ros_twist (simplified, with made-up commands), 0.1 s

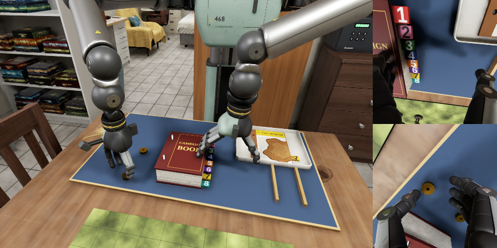R 568 -294 45, 0 0 -100, -68 -73 -1, 53, tips 0 -36 145, 23 34 146, 0 34 146, -23 34 146. L 496 8 72, 0 -9 -100, 3 100 -9, 126, tips 0 85 139, 23 -83 141, 0 -83 141, -23 -83 141. Base. Camera 1013 -24 506, -83 -15 -54, -17 99 -1

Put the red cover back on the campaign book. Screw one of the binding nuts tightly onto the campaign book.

right_twist: {linear: {x: 0.033, y: 0.045, z: 0.032}, angular: {x: 0.00, y: 0.00, z: -0.17}}
right_gripper: {position: 0.054}
right_thumb: {thumb_x: 0.000, thumb_y: 0.000, thumb_z: 0.000}
right_index: {index_x: 0.000, index_y: 0.000, index_z: 0.000}
right_middle: {middle_x: 0.000, middle_y: 0.000, middle_z: 0.000}
right_ring: {ring_x: 0.000, ring_y: 0.000, ring_z: 0.000}
left_twist: {linear: {x: 0.000, y: 0.000, z: 0.000}, angular: {x: 0.00, y: 0.00, z: 0.00}}
left_gripper: {position: 0.126}
left_thumb: {thumb_x: 0.000, thumb_y: 0.000, thumb_z: 0.000}
left_index: {index_x: 0.000, index_y: 0.000, index_z: 0.000}
left_middle: {middle_x: 0.000, middle_y: 0.000, middle_z: 0.000}
left_ring: {ring_x: 0.000, ring_y: 0.000, ring_z: 0.000}
cmd_vel: {linear: {x: 0.000, y: 0.000}, angular: {z: 0.00}}
